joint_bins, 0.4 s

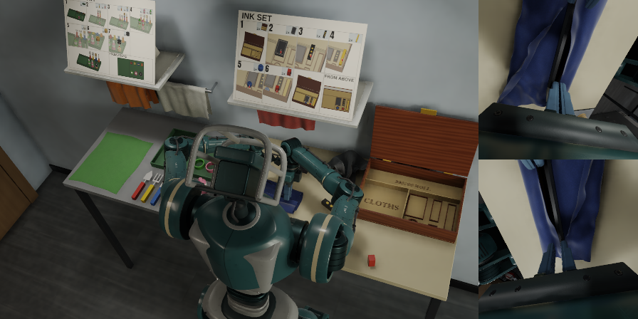R joints 62 0 -75 62 78 -100 -31, 417 42 36, -37 1 -93, 93 3 -37, 13. L joints 74 36 -96 87 95 -88 -37, 411 174 36, -37 0 -93, -93 -3 37, 2. Torso joints 429. Base. Camera -568 -419 1512, 56 36 -75, 39 -91 -15

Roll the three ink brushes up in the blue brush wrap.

128 128 128 128 128 128 128 29 128 128 128 128 128 128 128 30 128 128 128 128
